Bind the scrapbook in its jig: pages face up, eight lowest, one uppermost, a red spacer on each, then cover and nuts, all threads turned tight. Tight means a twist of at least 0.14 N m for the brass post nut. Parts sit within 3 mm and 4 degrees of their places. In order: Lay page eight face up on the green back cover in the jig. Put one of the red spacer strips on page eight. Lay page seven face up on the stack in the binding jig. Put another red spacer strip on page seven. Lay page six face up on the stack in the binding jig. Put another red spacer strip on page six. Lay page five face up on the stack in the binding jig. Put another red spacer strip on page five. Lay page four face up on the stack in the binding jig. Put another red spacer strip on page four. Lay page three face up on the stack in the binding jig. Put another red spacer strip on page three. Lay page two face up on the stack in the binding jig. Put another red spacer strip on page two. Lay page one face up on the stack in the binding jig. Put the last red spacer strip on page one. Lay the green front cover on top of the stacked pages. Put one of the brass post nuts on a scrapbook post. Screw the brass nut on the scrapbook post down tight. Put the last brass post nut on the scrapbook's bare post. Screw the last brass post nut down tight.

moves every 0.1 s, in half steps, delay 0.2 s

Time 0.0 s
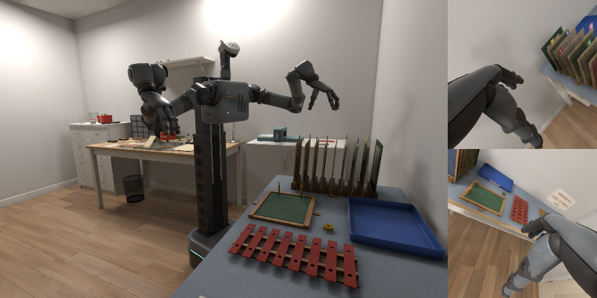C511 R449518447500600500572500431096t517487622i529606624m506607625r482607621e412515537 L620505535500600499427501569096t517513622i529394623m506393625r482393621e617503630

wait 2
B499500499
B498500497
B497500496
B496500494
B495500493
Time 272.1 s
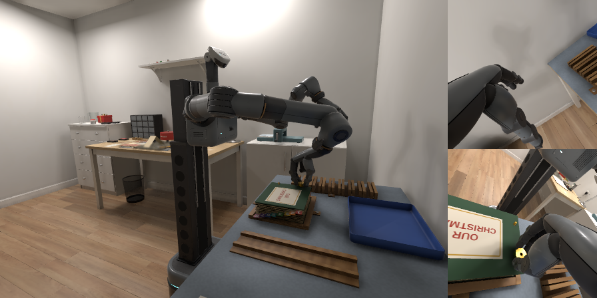C511 R567567442500600500462500592017t517529623i525562625m506563625r487541561e497497432 L627526523500600499411501546096t517513622i529394623m506393625r482393621e589526612

R501500502500608500500m500494498r500501497
R500500500499606498500e409470489
R498500501499606498500
R498500501499604498500r500501499
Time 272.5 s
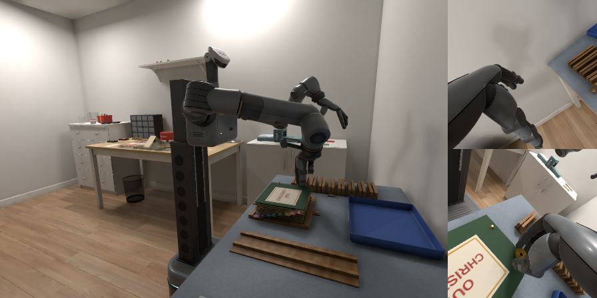C511 R567567442499600499530501595017t517529623i525562625m506563625r487541558e484494428 L627526523500600499411501546096t517513622i529394623m506393625r482393621e589527611

R500500500500588500500e443466507
R500500500500570500500
R499502498499564498500
R500500500499562498500
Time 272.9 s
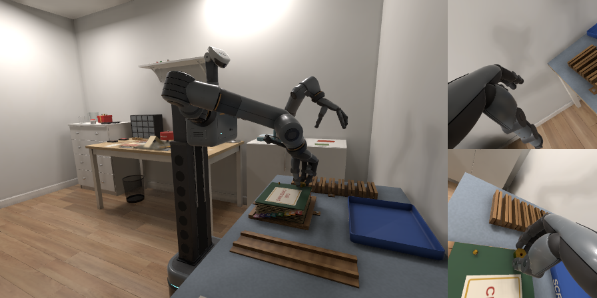C511 R568567442499600500584501554017t517529623i525562625m506563625r486542556e468486429 L627526523500600499411501546096t517513622i529394623m506393625r482393621e589526612

R498500501500560500500
R500500500500560500500e488500502
R500502500500564500500
R500500500498574501500
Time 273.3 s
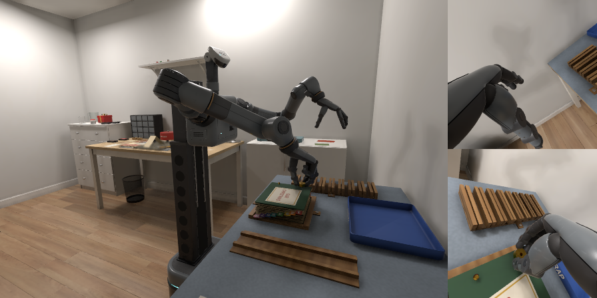C511 R568567442499600500600501506017t517529623i525562625m506563625r486542556e461484430 L627527523500600499411501546096t517513622i529394623m506393625r482393621e589526612

R500500500499584498500
R500500500499594498500
R502500499500604500500e564510494
R501500497498608501500
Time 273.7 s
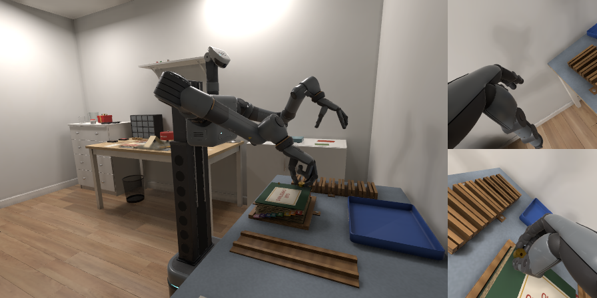C511 R568567443500600500586500449017t517529623i525562625m506563625r486542556e465488429 L627526523500600499411501546096t517513622i529394623m506393625r482393621e589526611

R501500497498606501500
R501500497499606503500e600508511
R499500498499608503500
R499500498499608503500
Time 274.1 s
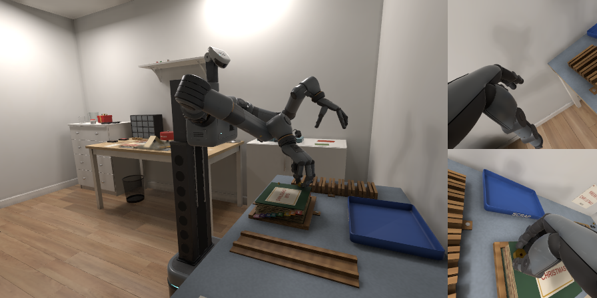C511 R568567442501600501525500403017t517529623i525562625m506562625r486542556e483490429 L627526523500600499411501546096t517513622i529394623m506393625r482393621e589527611

R499498498499604503500t502511497i500495499m500495498e580514524
R498498501499574503500t501505499i500498499m500498499
R498498501499532503500t500499500i500501500m500501500
Ri500501500m500501500
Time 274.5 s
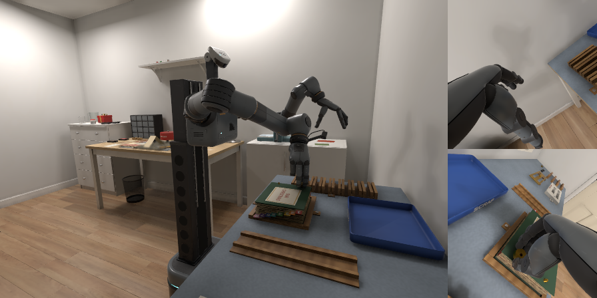C511 R568567442500600500456500410018t517528623i525562625m506563625r486542556e499492433 L627527523500600499411501546096t517513622i529394623m506393625r482393621e589526612

R498498501500500500500t500498500i500501500m500501500
Rt500498500i500502500m500502500
Rt500496500i500504500m500504500
Ri501507500m500506500r500499504
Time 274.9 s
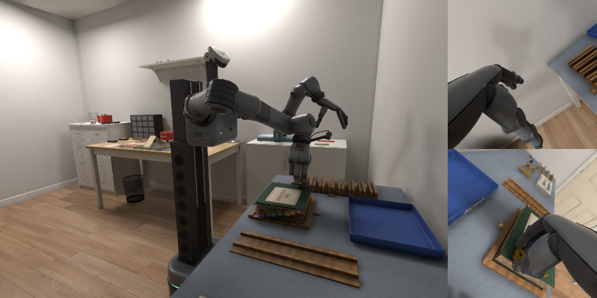C511 R568567442500600500453500412022t517526624i525564625m506564625r486542556e500492433 L627526523500600499411501546096t517513622i529394623m506393625r482393621e589526612

R500500500t500499500i500505500r500498506
Rr500497507
Rr500499506
R500500500500470500500r500500504
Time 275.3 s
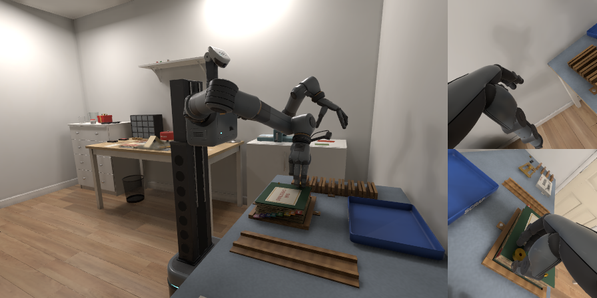C511 R568567442500600500453500412031t517523624i526570625m506570625r487540562e500492433 L627526523500600499411501546096t517513622i529394623m506393625r482393621e589526612

R500500500500426500500r500501503
R498500501502402499500
R496500502502394499500r500500501e413482480
R497500504502392499500
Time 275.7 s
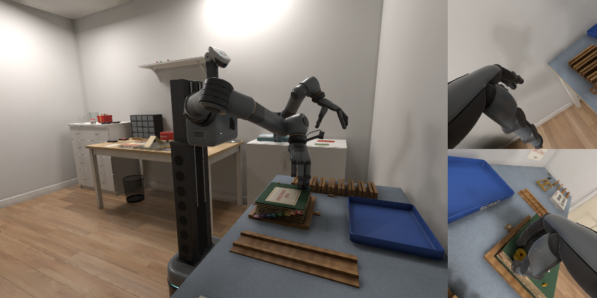C511 R568567442500600500486500401030t517524624i526570625m506570625r487540566e495492432 L627527523500600499411500546096t517513622i529394623m506393625r482393621e589526612

R500500504502394499500
R501500502501392497500
R498500501501394497500
R496500500502400499500e434482507
